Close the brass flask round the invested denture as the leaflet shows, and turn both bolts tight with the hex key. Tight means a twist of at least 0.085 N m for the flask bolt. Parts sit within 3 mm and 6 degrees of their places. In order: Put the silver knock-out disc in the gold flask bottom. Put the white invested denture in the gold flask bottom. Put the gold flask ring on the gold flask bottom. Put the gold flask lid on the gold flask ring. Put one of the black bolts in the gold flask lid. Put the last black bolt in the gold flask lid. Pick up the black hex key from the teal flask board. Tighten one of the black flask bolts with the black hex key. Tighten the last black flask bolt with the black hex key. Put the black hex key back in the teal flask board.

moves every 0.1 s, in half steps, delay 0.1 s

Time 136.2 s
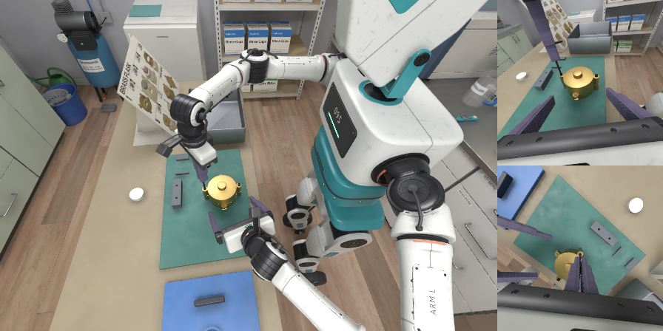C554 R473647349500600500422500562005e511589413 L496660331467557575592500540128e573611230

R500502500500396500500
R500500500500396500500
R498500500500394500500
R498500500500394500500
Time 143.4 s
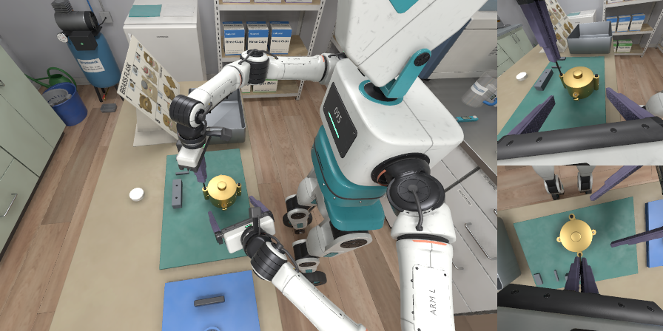C554 R473647348500600500500500400005e511589413 L496660331467557575592500540128e573610230

R500502500500394502500
R500502500500402502500
R500502500502440500500
R500504500502480500500
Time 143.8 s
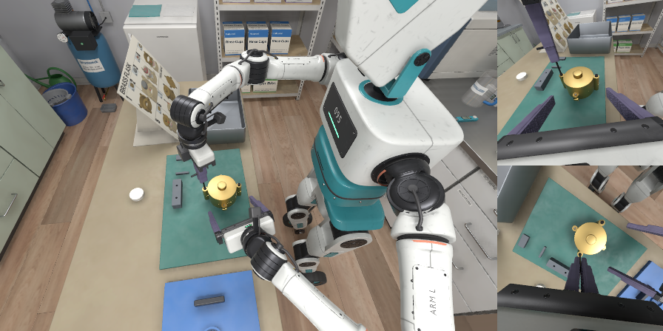C554 R473648348500600500561500421005e511589412 L496660331467557575592500540128e573610230

R500506500500496500500
R500506500
R500504500
hold
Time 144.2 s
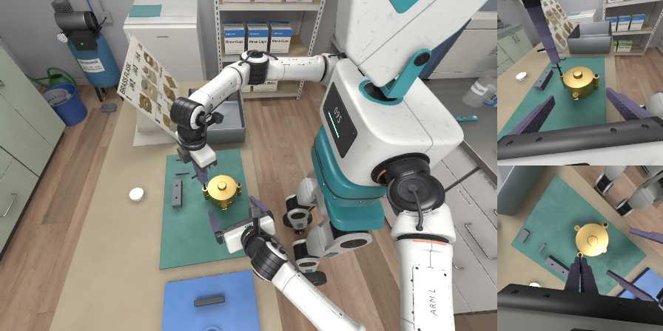C554 R473649348500600500563500422005e511590412 L496660331467557575592500540128e573610230

R500502500
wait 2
R500500500500544500500
R500500500500588500500
R500500500500600500500
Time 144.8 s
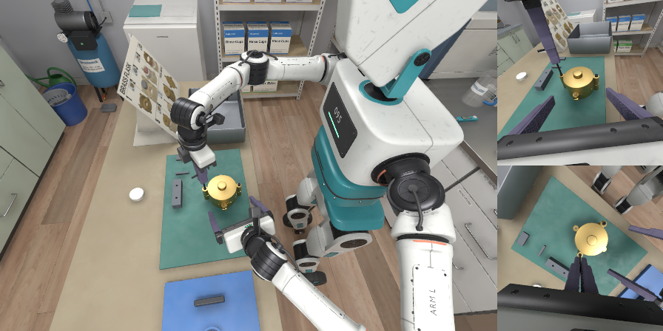C554 R473649348500600500534500406005e511590413 L496660331467557575592500540128e573610230

R500500500500602500500
R500500500500602500500
R500500500498602500500e498508502
R500500500498602500500
